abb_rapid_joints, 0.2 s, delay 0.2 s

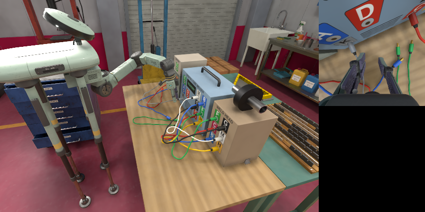R joints -20 108 75 107 79 89 131, 634 -306 930, 19 -16 -97, -65 -76 0, 35. Torso joints 564. Base. Camera 33 -1096 1549, 42 70 -57, 86 -52 0
MoveAbsJ [-20.4,107.8,75.0,106.6,79.3,89.4,131.0], vmax, fine, tool0;
g_MoveTo 35.0;
Set_torso [564.5];
Set_base [0.0,0.0,0.0];

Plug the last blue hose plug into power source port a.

MoveAbsJ [-16.8,102.4,74.1,113.5,79.5,86.4,151.1], vmax, fine, tool0;
Set_base [0.2,-0.1,0.0];
